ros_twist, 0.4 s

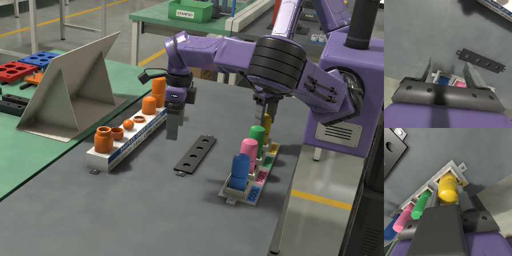R 269 -68 99, 0 0 -100, -47 -88 0, 46. L 445 280 172, 0 0 -100, 21 -98 0, 80. Base. Camera 70 1294 682, 28 -86 -42, -93 -35 9

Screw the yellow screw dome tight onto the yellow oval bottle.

right_twist: {linear: {x: -0.001, y: -0.002, z: 0.002}, angular: {x: 0.00, y: 0.00, z: -0.02}}
right_gripper: {position: 0.061}
left_twist: {linear: {x: 0.000, y: 0.000, z: 0.000}, angular: {x: 0.00, y: 0.00, z: 0.00}}
left_gripper: {position: 0.080}
cmd_vel: {linear: {x: 0.000, y: 0.000}, angular: {z: 0.000}}
